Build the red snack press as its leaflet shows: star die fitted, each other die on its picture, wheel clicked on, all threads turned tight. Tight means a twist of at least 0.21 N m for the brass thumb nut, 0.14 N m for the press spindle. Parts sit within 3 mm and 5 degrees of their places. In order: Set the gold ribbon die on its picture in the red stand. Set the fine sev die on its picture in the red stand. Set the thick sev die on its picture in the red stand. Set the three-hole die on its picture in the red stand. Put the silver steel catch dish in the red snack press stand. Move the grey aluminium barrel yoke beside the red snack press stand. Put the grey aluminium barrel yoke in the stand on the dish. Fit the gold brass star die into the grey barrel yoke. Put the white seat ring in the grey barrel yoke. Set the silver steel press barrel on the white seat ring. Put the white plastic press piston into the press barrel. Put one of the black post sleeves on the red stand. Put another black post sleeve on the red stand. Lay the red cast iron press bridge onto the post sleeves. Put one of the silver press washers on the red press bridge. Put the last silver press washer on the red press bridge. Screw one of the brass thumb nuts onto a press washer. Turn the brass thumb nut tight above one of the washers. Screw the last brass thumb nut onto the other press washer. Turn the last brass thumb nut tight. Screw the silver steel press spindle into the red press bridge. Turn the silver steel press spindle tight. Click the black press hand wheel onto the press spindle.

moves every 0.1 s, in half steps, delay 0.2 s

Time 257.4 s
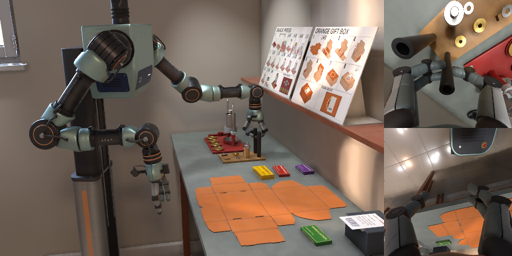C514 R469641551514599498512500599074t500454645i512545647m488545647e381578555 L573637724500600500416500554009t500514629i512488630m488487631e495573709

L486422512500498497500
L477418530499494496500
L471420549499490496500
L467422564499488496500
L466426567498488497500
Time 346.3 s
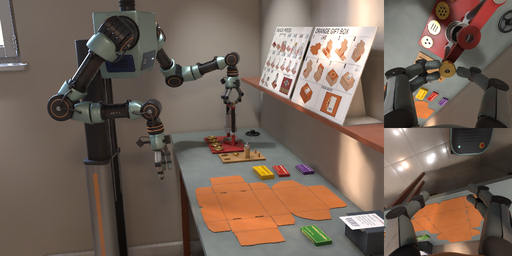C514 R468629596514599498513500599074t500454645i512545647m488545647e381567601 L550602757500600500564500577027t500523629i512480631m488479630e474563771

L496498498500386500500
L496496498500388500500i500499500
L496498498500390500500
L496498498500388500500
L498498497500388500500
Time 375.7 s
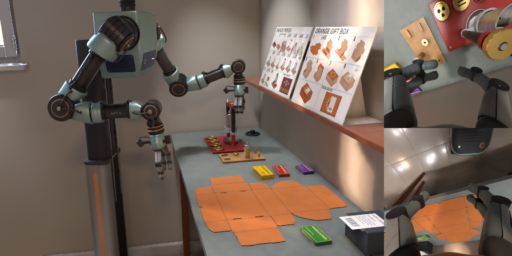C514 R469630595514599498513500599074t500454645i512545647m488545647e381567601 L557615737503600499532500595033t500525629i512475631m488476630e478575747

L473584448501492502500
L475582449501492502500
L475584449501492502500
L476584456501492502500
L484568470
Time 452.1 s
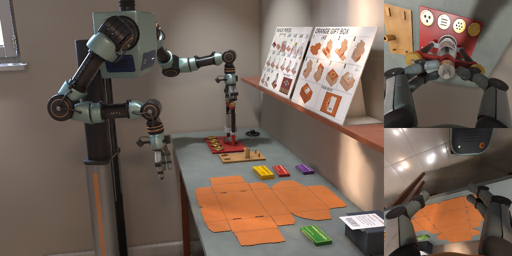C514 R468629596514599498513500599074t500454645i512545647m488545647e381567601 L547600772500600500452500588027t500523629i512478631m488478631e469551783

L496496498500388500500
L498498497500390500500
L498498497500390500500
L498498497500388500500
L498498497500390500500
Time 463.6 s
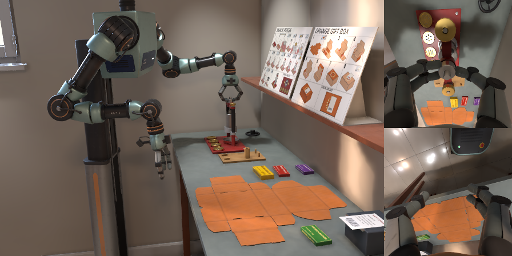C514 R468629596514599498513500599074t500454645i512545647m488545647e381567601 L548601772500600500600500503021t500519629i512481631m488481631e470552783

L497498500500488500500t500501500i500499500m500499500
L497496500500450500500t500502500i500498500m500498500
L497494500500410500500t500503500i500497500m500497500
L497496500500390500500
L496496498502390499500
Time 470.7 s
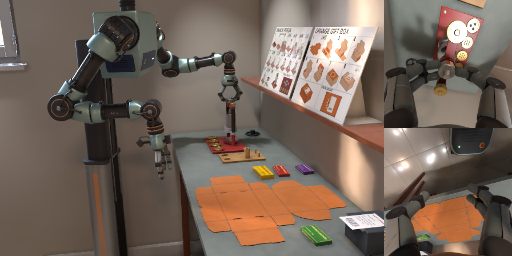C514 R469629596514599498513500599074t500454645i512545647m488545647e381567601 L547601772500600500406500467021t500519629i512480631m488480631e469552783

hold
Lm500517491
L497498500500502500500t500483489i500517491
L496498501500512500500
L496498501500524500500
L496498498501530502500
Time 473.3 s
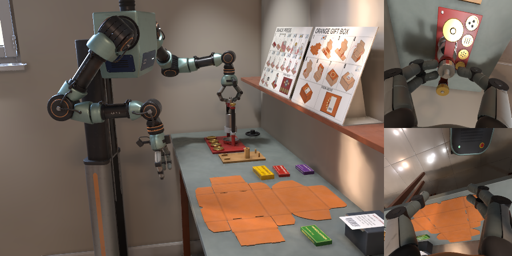C514 R468629596514599498513500599074t500454645i512545647m488545647e381567601 L547601772500600500403500477032t500525629i512476631m488476630e469551784

Li500510500
Li500505500m500505500
Lt500498500i500500499m500505500
Lt500503500i500499499m500505500
Lt500496497i500507497m500505498
Lt500490494i500512496m500509495
Lt500486492i500514494m500512493
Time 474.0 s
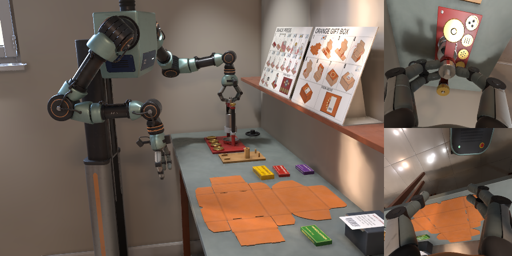C514 R468629596514599498513500599074t500454645i512545647m488545647e381567601 L547601772500600500403500477024t500521630i512480630m488481631e469552783

Lt500485491i500515493m500513492
L494496499500506500500t500486492m500513493
L494496499500512500500t500485492
L494496499500514500500t500485491i500516492m500514492
L494496499500514500500
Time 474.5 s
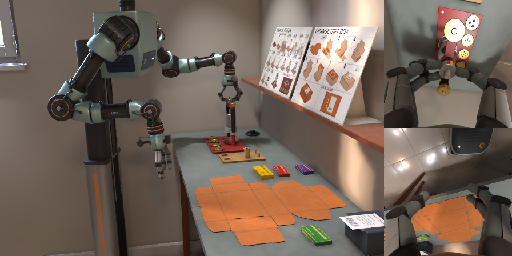C514 R469629596514599498513500599074t500454645i512545647m488545647e381567601 L547601772500600500402500480021t500520628i512481630m488482631e469552783

L496496498500498500500
hold
hold
hold
hold
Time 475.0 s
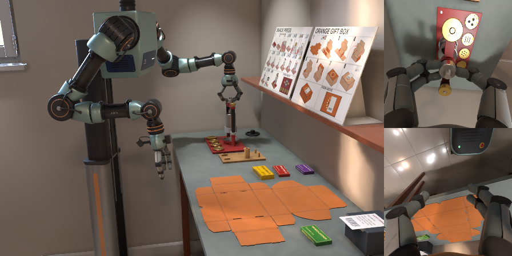C514 R469629596514599498513500599074t500454645i512545647m488545647e381567601 L547601772500600500402500482021t500520628i512481630m488482631e469552783

Lt500488493i500513494m500511494
Lt500495498i500505498m500504498
Lt500501500i500499500m500499500
Lt500502500i500498500m500498500
Lt500504500i500497500m500497500
Lt500504500i500496500m500496500
hold
Lm500497500
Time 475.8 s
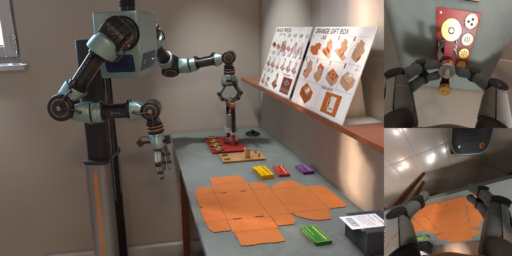C514 R468629596514599498513500599074t500454645i512545647m488545647e381567601 L547601772500600500402500482028t500524629i512478630m488479631e469552783

hold
Lt500500501
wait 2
L499470498t500503500i500497500m500497499
L494444495
L472440481500504497500
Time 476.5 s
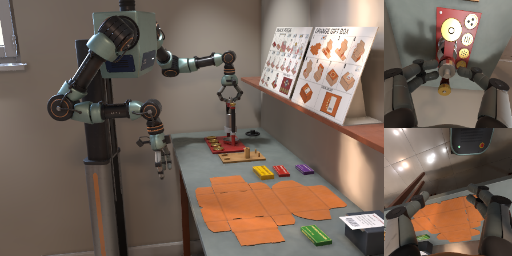C514 R468629596514599498513500599074t500454645i512545647m488545647e381567601 L547599772500600500402500482033t500526629i512475631m488476631e469550784

L446458464502506496500m500499500
L428492453502506499500
L420524444500508500500
L420544441498508501500
L424554443497508502500
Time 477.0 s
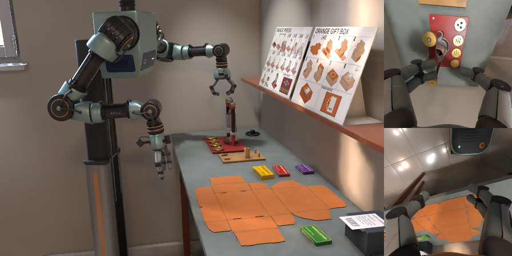C514 R468629596514599498513500599074t500454645i512545647m488545647e381567601 L533593763502600503401502487038t500528629i512473631m488473630e461528797

L423560446497508502500
L426560449498508501500
L427560451498508501500
L424562450498508501500
L424560450500508500500
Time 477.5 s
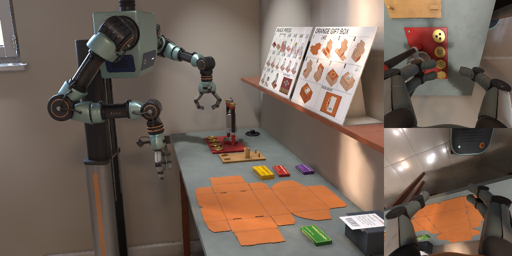C514 R469629596514599498513500599074t500454645i512545647m488545647e381567601 L513610748501600501400501495038t500528629i512473631m488473630e452533796

L424562450500506500500
L427560451500506503500
L430560451500508503500
L440548459500508500500
L455536470
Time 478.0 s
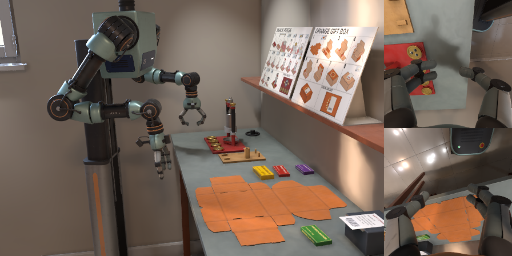C514 R468629596514599498513500599074t500454645i512545647m488545647e381567601 L495625737500600500400500501038t500528629i512473631m488473630e429557780

L477518484500502500500
L494506495
hold
hold
hold
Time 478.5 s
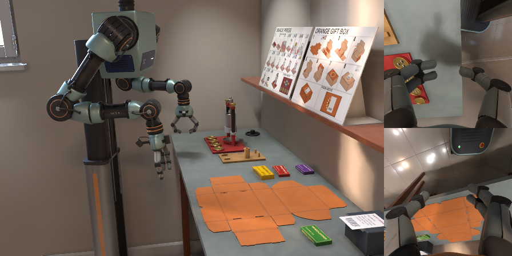C514 R468629596514599498513500599074t500454645i512545647m488545647e381567601 L487632731500600500400500504038t500528629i512473631m488473630e414565763

hold
L500500500
L501500502
hold
hold
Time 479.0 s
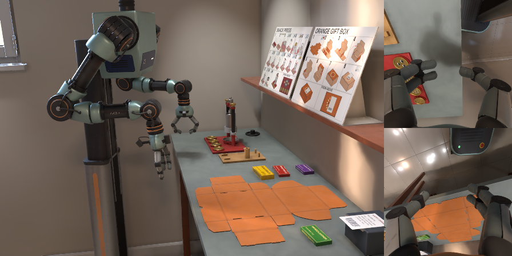C514 R468629596514599498513500599074t500454645i512545647m488545647e381567601 L487632732500600500400500504038t500528629i512473631m488473630e414565763

hold
B501503500
B505511500
B511523500
B517535501
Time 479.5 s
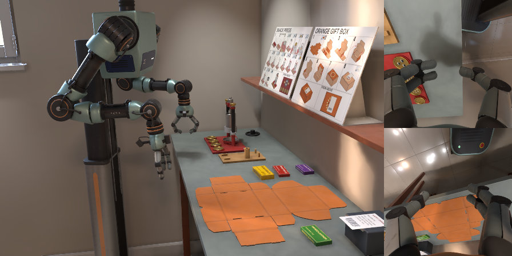C514 R469630597514599499513499599074t500454645i512545647m488545647e382567603 L487631733500600500400500504038t500528629i512473631m488473630e416565765

B521545501
B524552501
B525555501
B526557501
B525554501
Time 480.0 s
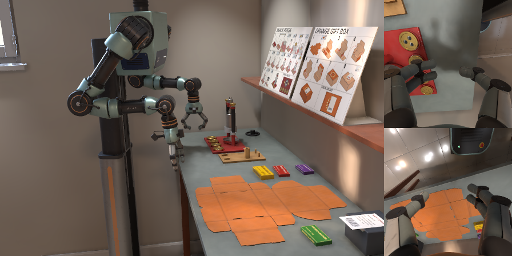C514 R484629621514599498513500599074t500454645i512545647m488545647e397567626 L503632757500600500400500504038t500528629i512473631m488473630e430564788

B522548501
B519541501
B515532501
B509520501
B504509500
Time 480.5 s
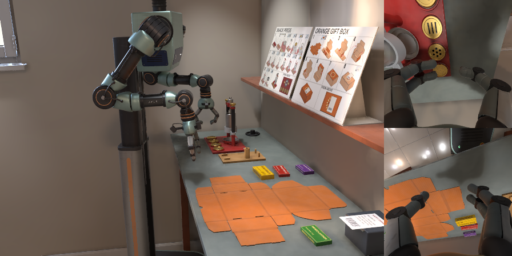C514 R500629645514599498512500599074t500454645i512545647m488545647e412567648 L517632781500600499400500504038t500528629i512473631m488473630e444565811

hold
hold
hold
hold
hold
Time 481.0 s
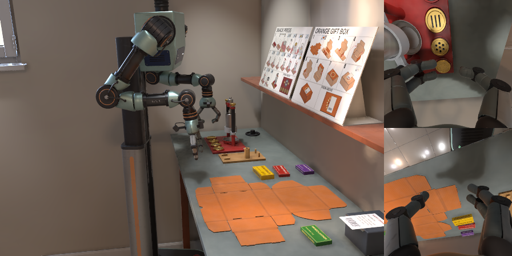C514 R500630645514599499512500599074t500454645i512545647m488545647e413567650 L517631781500600500400500504038t500528629i512473631m488473630e445565813

hold
hold
hold
hold
L504516519506502498500
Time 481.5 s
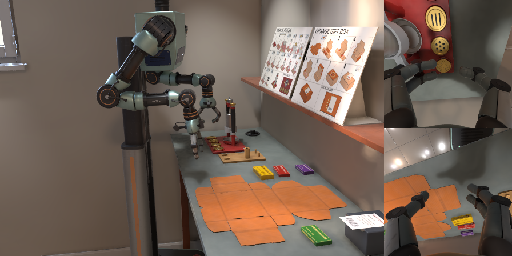C514 R500629646514599498512500599074t500454645i512545647m488545647e413567651 L518632782500600500400500504038t500528629i512473631m488473630e445564813

L511534544514504495500
L519548562518508495500
L529554573518510495500
L540552572517514496500
L549544563510516498500
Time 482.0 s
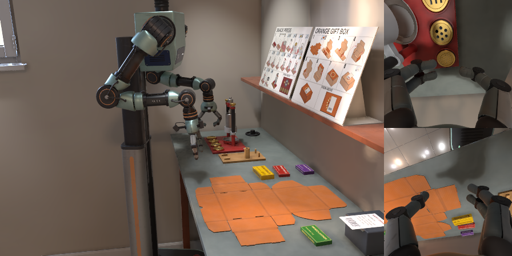C514 R500629646514599498512500599074t500454645i512545647m488545647e413567651 L522642795504599511400503509038t500528629i512473631m488473630e448565815

L560534555503518500500
L568526548497520502500
L567518541493520500500
L563512531490516500500
L565506523488512501500
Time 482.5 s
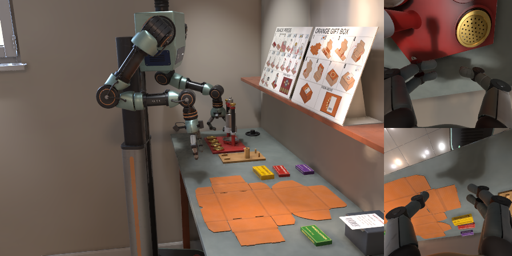C514 R500629646514599498512500599074t500454645i512545647m488545647e413567651 L538651810506599512404503526038t500528629i512473631m488473630e462567820

L567504516490508502500
L574504505490502502500
L584506495491498501500
L589508484496496501500
L586510477498492501500
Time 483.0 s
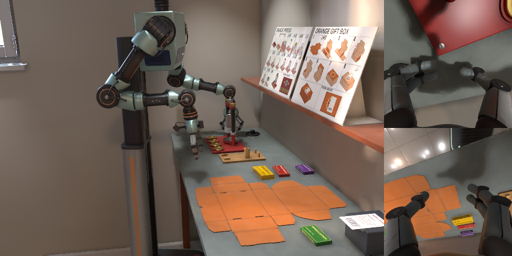C514 R500629646514599498512500599074t500454645i512545647m488545647e413567651 L556653814505600502405504531038t500528629i512473631m488473630e476570818

L576510476500492503500
L565510481501492504500
L551508486501492504500
L536506489500494503500
L520504493
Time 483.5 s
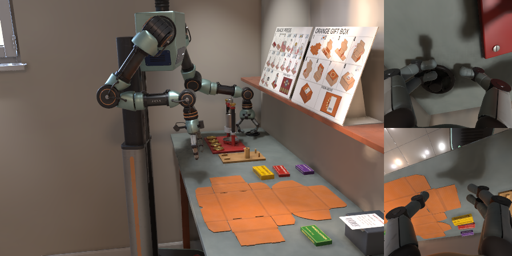C514 R501629646514599498512500599074t500454645i512545647m488545647e413567651 L579657808501600500403501524038t500528629i512473631m488473630e502576802

L506500498
L500498500
hold
L499498498
hold
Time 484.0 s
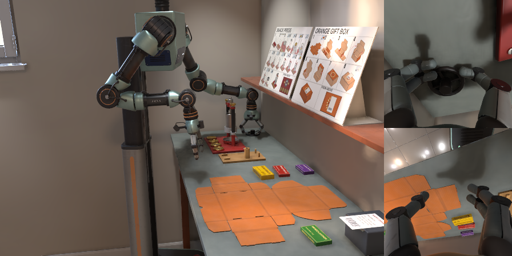C514 R500629646514599498512500599074t500454645i512545647m488545647e413567651 L581657807500600500403500523038t500528629i512473631m488473630e506575800

L498498501
L503498515
L505498528
L507498534
L505498535
L507500534
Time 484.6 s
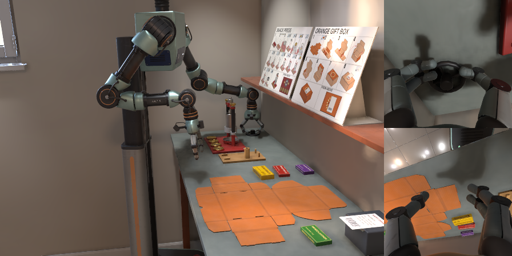C514 R500629646514599498512500599074t500454645i512545647m488545647e413567651 L583658812500600500403500523038t500528629i512473631m488473630e508574802

L505504528
L503502518
hold
hold
Lt500495500i500504500m500504500
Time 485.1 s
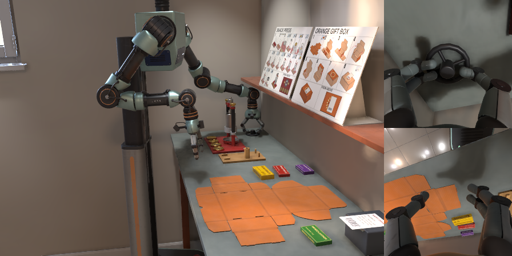C514 R501629646514599498512500599074t500454645i512545647m488545647e413567651 L584658818500600500403500523038t500528629i512473631m488473630e511571804

Lt500487500i500512500m500512500
L497496500i500512500
Lt500491500i500511500m500510500
Lt500501500i500505500m500499500
Lt500500497i500504497m500505497
Lt500493493i500509494m500510494
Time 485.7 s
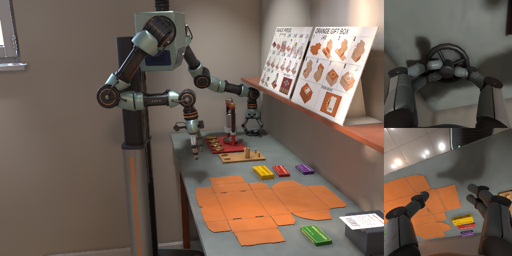C514 R500629646514599498512500599074t500454645i512545647m488545647e413567651 L584658818500600500403500523018t500518630i512483631m488483631e511571804

Lt500490493i500509494m500510495
Lt500492495i500507496m500508496
Lt500489495i500510496m500511496
hold
L499500498
hold
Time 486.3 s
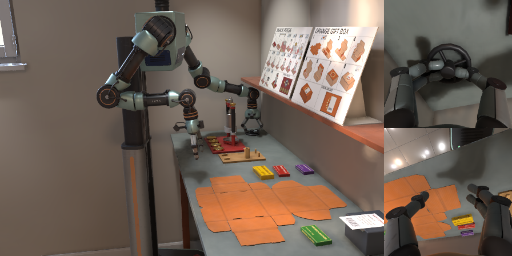C514 R500629646514599498512500599074t500454645i512545647m488545647e413567651 L584658818500600500403500523017t500519628i512485630m488484630e511571804

hold
L483488500502502496500t500486493i500512494m500513494
L463476499504506492500t500485492i500513493m500514493
L451476500505510489500
L440480501505512489500t500488493i500511493m500513493
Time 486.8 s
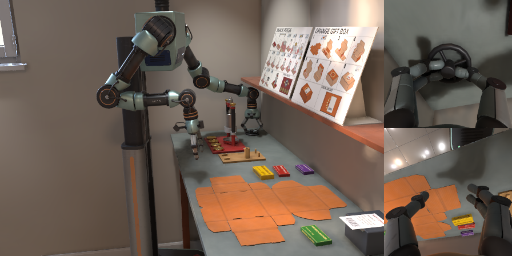C514 R501630646514599498512500599074t500454645i512545647m488545647e413567651 L583657818502600501403501523016t500519629i512486631m488484631e508572805

L430478498507516493500t500487493i500512493
L422474496510520498500t500489494i500511494m500512494
L412472493514522502500t500490495i500509494m500511494
L406472487517524507500t500489495i500510494m500512494
L410476482516520509500t500488494i500511493m500513493
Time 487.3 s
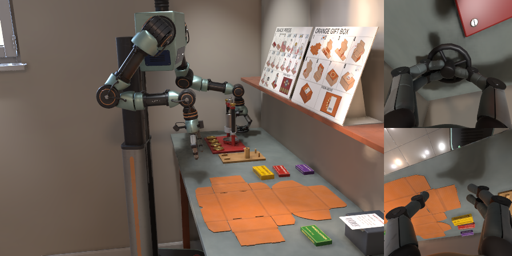C514 R500629646514599498512500599074t500454645i512545647m488545647e413567651 L564651818509599508408506538016t500519629i512486631m488485631e480571818

L420482480515512507500
L424486475513510505500t500489495i500510494m500511494
L431486470511508502500t500491496i500509495m500510495
L430482463510506500500t500492497i500508496m500509495
L430476456508506501500
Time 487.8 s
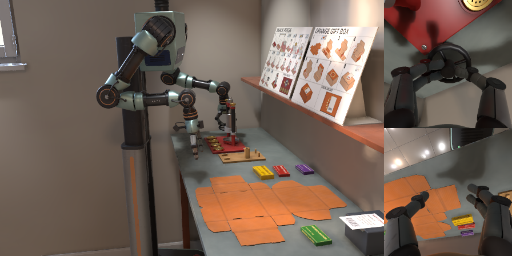C514 R500629646514599498512500599074t500454645i512545647m488545647e413567651 L541645813506598521415494552016t500519629i512486631m488485631e462567820

L435464445502508503500
L443454435495508503500
L461446430487510506500t500491496i500509495m500510495
L477438426481510508500t500490495i500510494m500511494
L491434424479508508500t500489494i500511494m500512493
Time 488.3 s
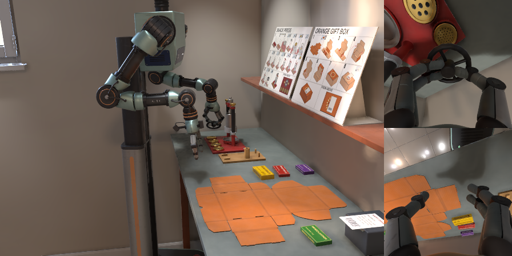C514 R500629646514599498512500599074t500454645i512545647m488545647e413567651 L524636799506597522419492558016t500519629i512486631m488485631e447565814

L497434426477506509500t500488494i500511493m500513493
L501444438479504508500
L501458453483504504500
L500476476t500489495i500510494m500512493
L500492493497500502500t500492496i500508495m500510494
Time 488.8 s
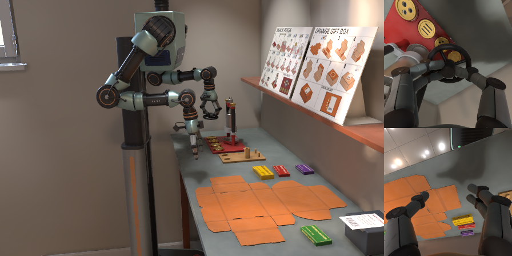C514 R500629646514599498512500599074t500454645i512545647m488545647e413567651 L521619780501600503423499564016t500519629i512486631m488485631e450568812

hold
hold
hold
hold
B499496500
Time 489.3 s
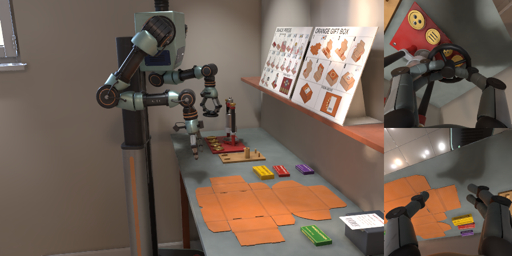C514 R500629646514599498512500599074t500454645i512545647m488545647e413567651 L521618778500600500423500564016t500519629i512486631m488485631e451568812

B495485501
B490471501
B486458501
B484450502
B484448502
